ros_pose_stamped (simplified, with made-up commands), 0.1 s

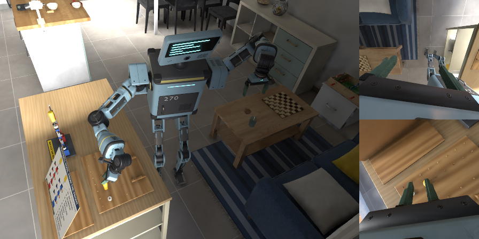R 493 -512 142, -11 -54 -84, -98 18 1, 29. L 334 366 513, 0 0 -100, 0 -100 0, 110. Base. Camera 1307 -389 1403, -67 23 -71, 25 97 8
right_pose: {position: {x: 0.4927, y: -0.5119, z: 0.1422}, orientation: {x: 0.617, y: -0.734, z: 0.178, w: 0.223}}
right_gripper: {position: 0.0292}
left_pose: {position: {x: 0.3339, y: 0.3664, z: 0.5132}, orientation: {x: -1.000, y: 0.000, z: 0.001, w: 0.000}}
left_gripper: {position: 0.1100}
base: {forward: 0.0000, left: 0.0000, turn_left: 0.000}

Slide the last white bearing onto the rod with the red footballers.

right_pose: {position: {x: 0.5278, y: -0.5049, z: 0.1053}, orientation: {x: 0.586, y: -0.759, z: 0.171, w: 0.226}}
left_pose: {position: {x: 0.3337, y: 0.3666, z: 0.5130}, orientation: {x: -1.000, y: 0.000, z: 0.001, w: 0.000}}
